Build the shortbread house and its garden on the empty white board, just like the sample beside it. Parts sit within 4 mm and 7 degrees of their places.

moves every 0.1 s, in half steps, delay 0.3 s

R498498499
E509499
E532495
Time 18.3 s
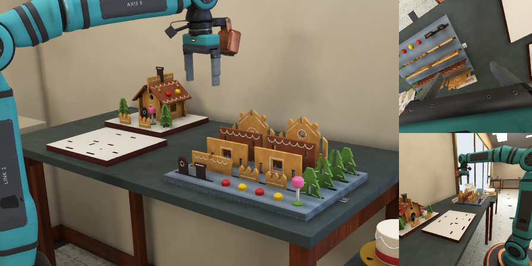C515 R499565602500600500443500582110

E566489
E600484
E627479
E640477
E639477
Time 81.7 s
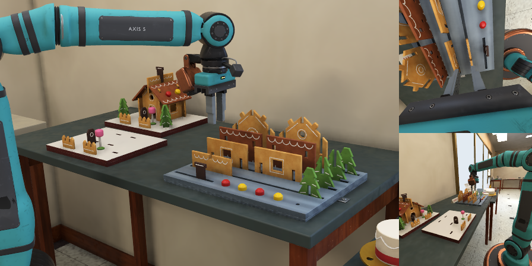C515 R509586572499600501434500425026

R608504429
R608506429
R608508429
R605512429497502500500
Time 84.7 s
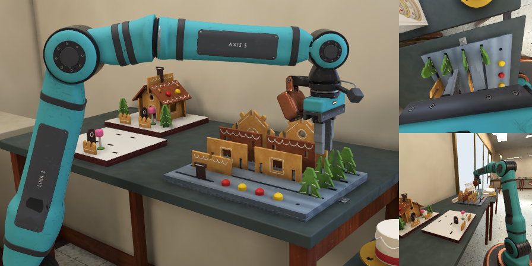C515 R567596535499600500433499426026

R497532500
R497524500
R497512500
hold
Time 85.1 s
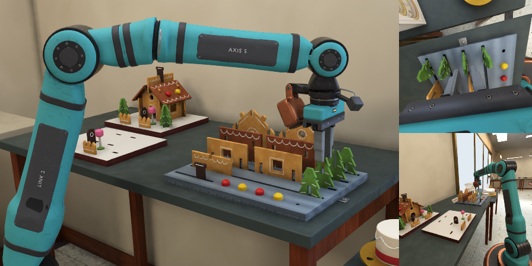C515 R566603535500600500434500425026

hold
R499496501500500500482
hold
hold
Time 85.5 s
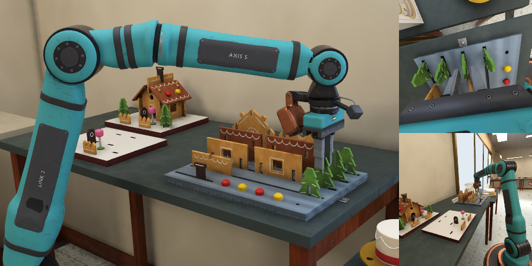C515 R566605535500600500434500425026

hold
hold
hold
R497484500
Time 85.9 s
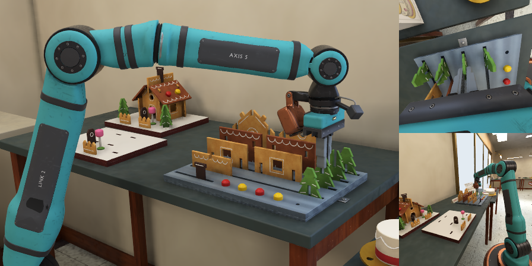C515 R567605535500600500434500425007

R497468500
R497452500
R496442501
R496424501
R493406504
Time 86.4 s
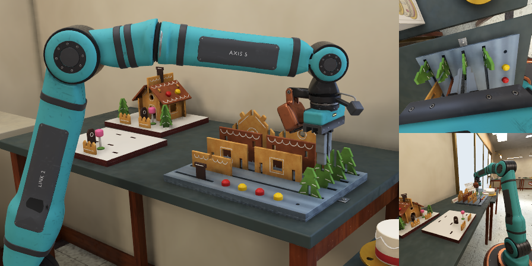C515 R567602535500600500434500425007

R479390513
R463386525
R439392540
R423404552
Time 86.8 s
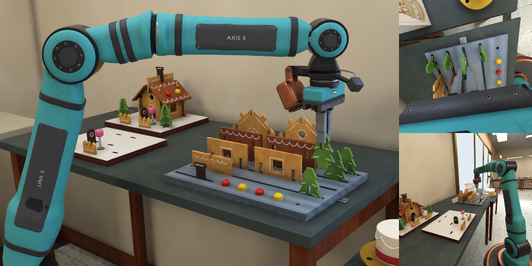C515 R566588535500600500434500425007

R410420561
R403432565
R398446569
R395456571
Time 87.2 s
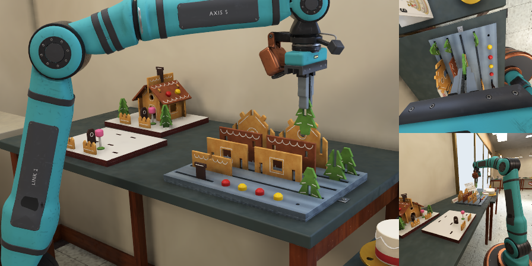C515 R555569543500600500434500425007

R394464573
R391470573
R389474574
R388478575
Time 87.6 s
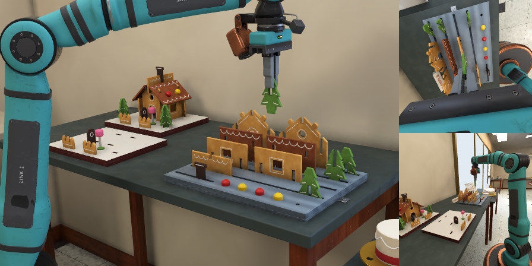C515 R537560555500600500434500425007

R388484575
R388488575
R389492577
R389494577
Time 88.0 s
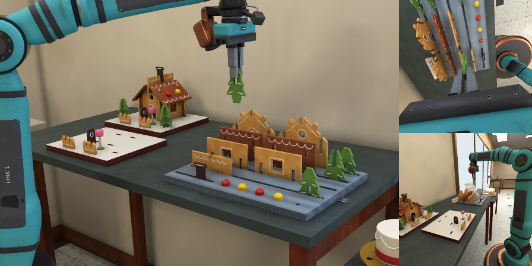C515 R517556569500600500434500425007

R389498577
R388500575
R388502575501498501500
R388504575
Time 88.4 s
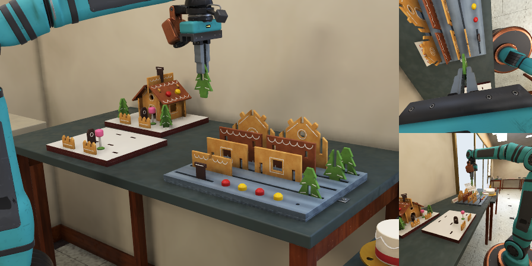C515 R497555583500600500434500425007

R390506575
R390510575
R390514575
R389516576
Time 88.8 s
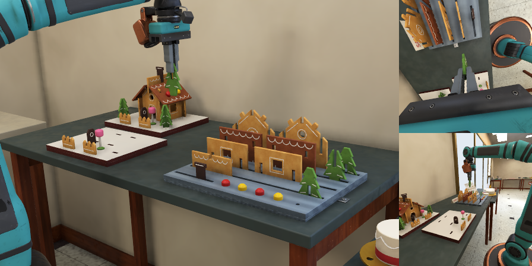C515 R477556597500600500434500425007

R389518576
R390518575
R392522573
R393524575
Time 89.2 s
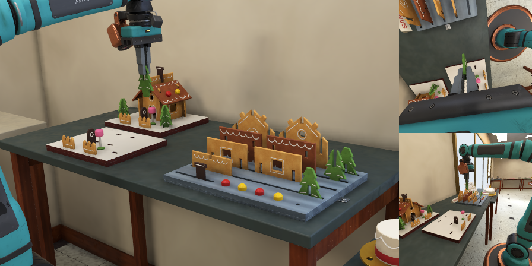C515 R457559611500600499434500425007

R391528576
R391532576
R393536575501498502500
R394538574
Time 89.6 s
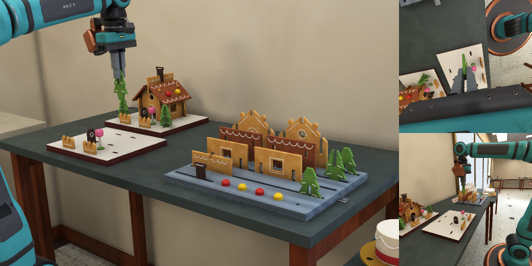C515 R437563624500600500434500425007

R394542571
R395548572
R398556569
R403562568
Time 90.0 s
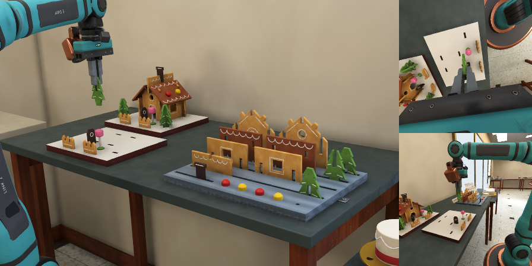C515 R418570638500600500435500424007

R410572561
R422578554
R442580540
R462574527
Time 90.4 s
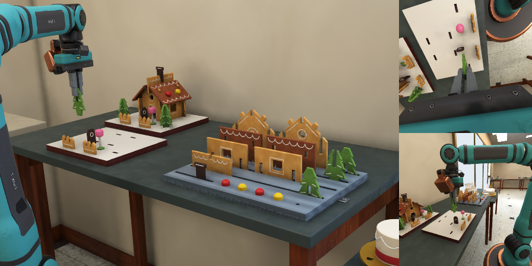C515 R400580650500600499435500424007

R480558514
R491542505
R497524500
hold
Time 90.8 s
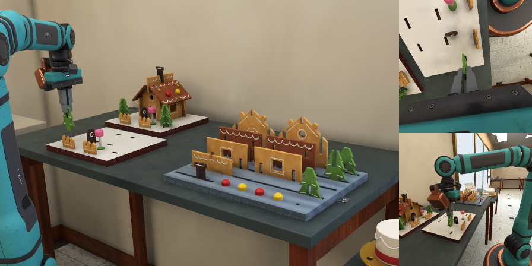C515 R390594657500600500435500424007

hold
hold
hold
hold
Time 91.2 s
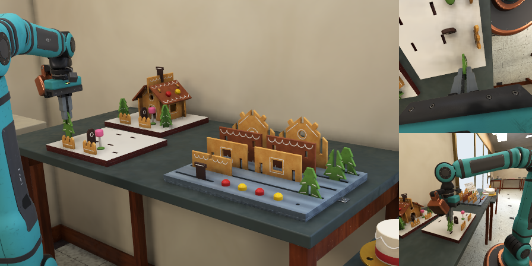C515 R389599658500600500435500424007

hold
R500498494
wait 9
R499502498
R500506500
R500510500
R500510500
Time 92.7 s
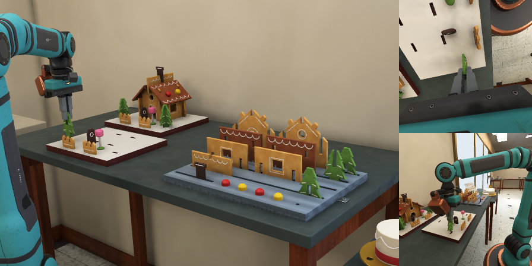C515 R389599657500600500435500424007

R500510497
R500510497
R499510496
R499508498
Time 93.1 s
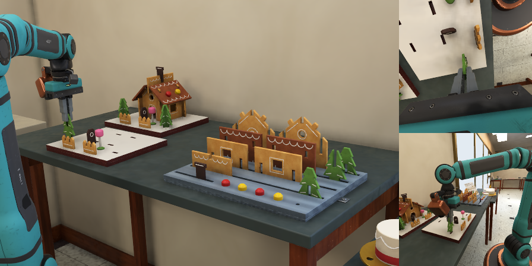C515 R389601658500600500435500424007

R499508498
R499508498
R500506497
hold
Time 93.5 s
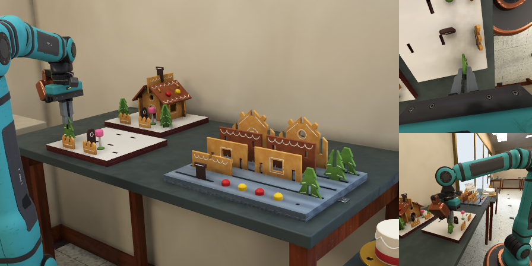C515 R389603657500600500435500424007

R500498497
hold
hold
hold
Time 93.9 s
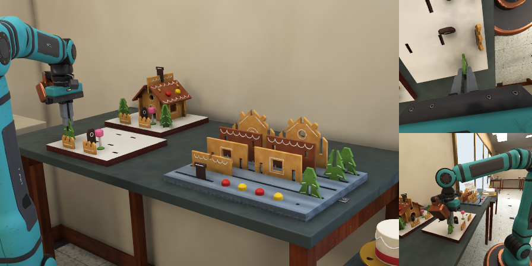C515 R389604657500600500435500424007

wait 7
R499498498502500499515
hold
hold
hold
hold
hold
R499482496
R500466497
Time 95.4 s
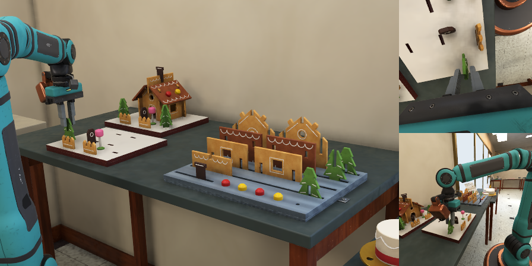C515 R389604658500600501435501424022

R502450496
R506442492
R521440479
R541438465500500500504
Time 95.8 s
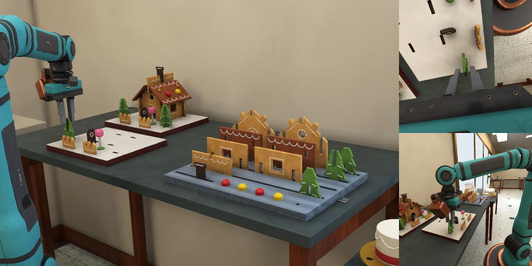C515 R389601657500600501435501424022

R565444447
R580448434
R591458425
R594464419
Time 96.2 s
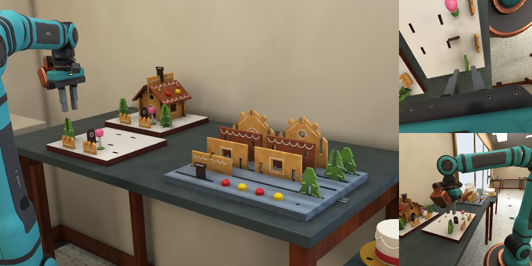C515 R396589652500600501435500424026

R599470418
R600474417
R600478417499502498500
R600482417
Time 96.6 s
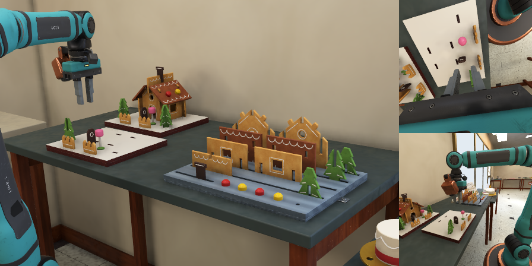C515 R411583640499600501435500424026

R600486417
R602488417
R602488417
R602490417
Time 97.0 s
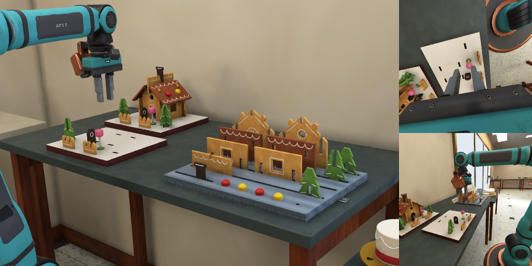C515 R429579626499600501434500425026

R602492417
R602494417
R602494417
R601496418499502498500
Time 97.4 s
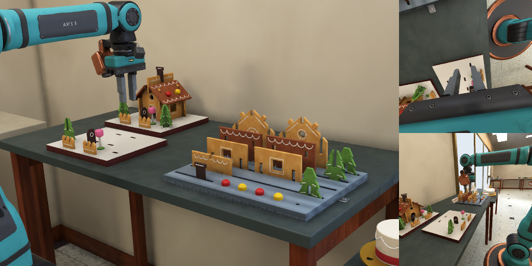C515 R448577611499600501434500425026

R601498415
R602500416
R602500416
R603502417
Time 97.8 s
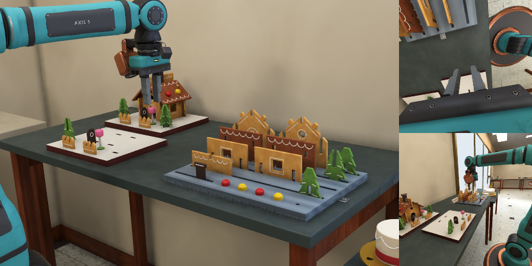C515 R466577596499600501434500425026

R603504417
R603504417
R602506416
R602508416
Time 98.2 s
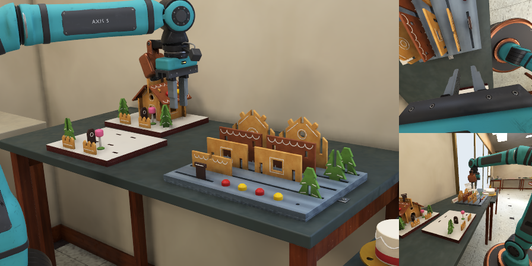C515 R485577581499600502434501425026

R602510416
R602510419
R602514419499502498500
R602516419
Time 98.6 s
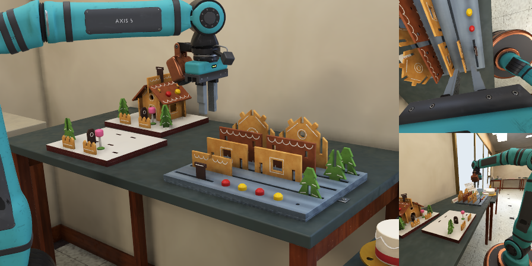C515 R504578566499600501434501425026

R601518418
R599522419
R599526419
R598530420
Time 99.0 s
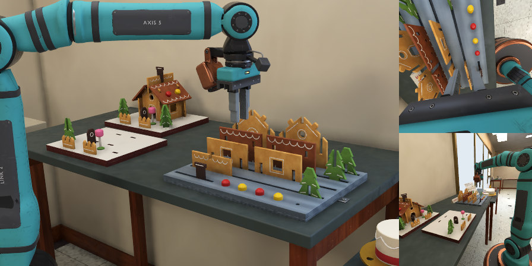C515 R525581549499600502433501426026

R593536424
R583544431
R565550447
R546550461
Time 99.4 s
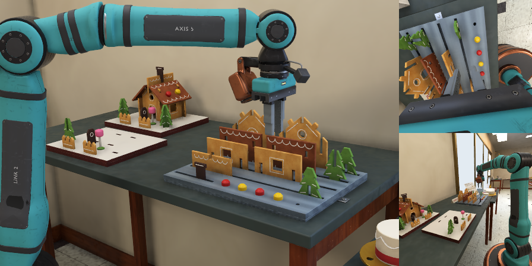C515 R541586536499600501433501426026

R524544479
R509534489
R501520499
hold
